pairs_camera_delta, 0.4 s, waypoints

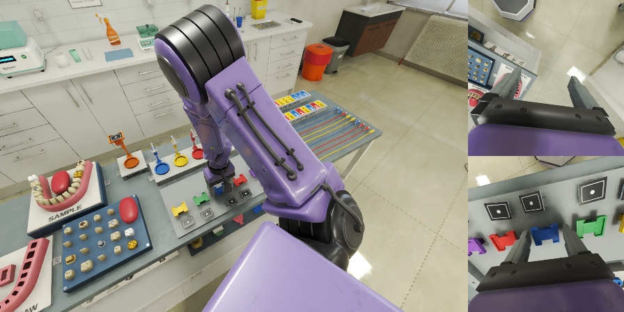R -49 119 725, 0 67 75, -86 37 -34, 64. L -533 379 74, 0 66 75, -61 59 -53, 94. Base. Head -53 48. Camera 650, 0 -66 -75

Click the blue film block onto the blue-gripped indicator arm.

R: position x=+0 y=+1 z=+0 rotation rx=+0.0 ry=+0.1 rz=+0.1 grip=-29 | L: position x=+0 y=+1 z=+0 | base forward=+0 left=+0 turn_left=+0.0
